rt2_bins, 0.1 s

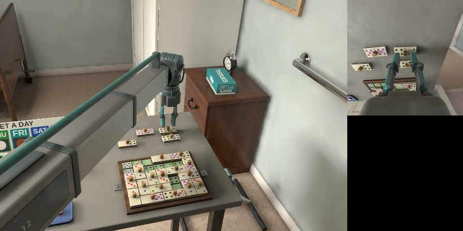R 447 -802 848, 0 0 -100, -53 -85 0, 26. Base. Camera -230 -140 1485, 59 -60 -54, -69 -72 4

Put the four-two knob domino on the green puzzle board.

0 128 128 125 128 128 128 187 128 128 128
